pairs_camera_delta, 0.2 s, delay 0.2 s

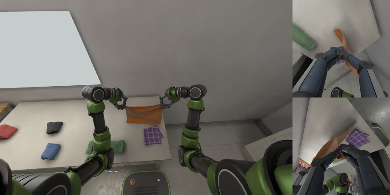R 109 48 665, -40 56 72, 71 69 -13, 0, tips 0 -7 146, 12 5 147, -12 4 147. L -152 54 660, 17 54 83, 63 -70 33, 0, tips 0 8 146, 12 -1 147, -12 -2 147. Base. Head -3 49. Camera 1600, 0 -66 -75

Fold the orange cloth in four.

R: position x=-1 y=-13 z=+43 rotation rx=-1.4 ry=+1.4 rz=+0.4 thumb thumb_x=+0 thumb_y=+15 thumb_z=-7 index index_x=+0 index_y=-11 index_z=-5 middle middle_x=+0 middle_y=-12 middle_z=-6 | L: position x=-1 y=-13 z=+43 rotation rx=-1.3 ry=-1.4 rz=-1.0 grip=+1 thumb thumb_x=+0 thumb_y=-15 thumb_z=-7 index index_x=+0 index_y=+11 index_z=-5 middle middle_x=+0 middle_y=+12 middle_z=-6 | head pan=-0.1 tilt=+0.1
